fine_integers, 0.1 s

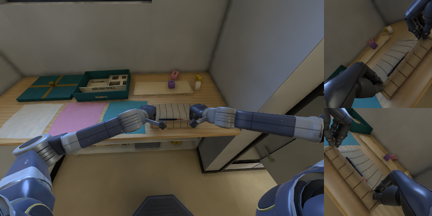R 490 -184 897, 15 3 -99, 95 28 15, 0, tips 15 42 125, 20 52 126, 5 49 126, -13 47 122, -27 49 110. L 495 25 899, 16 -5 -99, -93 33 -17, 0, tips 15 -43 125, 22 -54 127, 4 -48 126, -13 -47 122, -28 -49 109. Base. Camera 112 -5 1416, 67 -4 -74, -5 -100 0
49024,-18425,89687,18178,24346,1750,0,1469,4228,12546,1969,5183,12597,501,4866,12619,-1271,4657,12204,-2714,4867,10959,49493,2514,89901,-17510,24740,-2085,0,1527,-4296,12520,2177,-5362,12661,369,-4827,12642,-1282,-4725,12151,-2782,-4884,10936,0,0,0

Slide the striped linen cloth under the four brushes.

50350,-18468,89585,18192,25051,786,0,1723,6797,11462,1962,3727,12037,461,4090,12174,-1271,4739,12206,-2705,4954,10959,50871,2400,89804,-17439,25555,-1134,19,1642,-5529,12108,2017,-4410,12325,435,-4379,12403,-1281,-4791,12149,-2772,-4950,10935,14,3,0
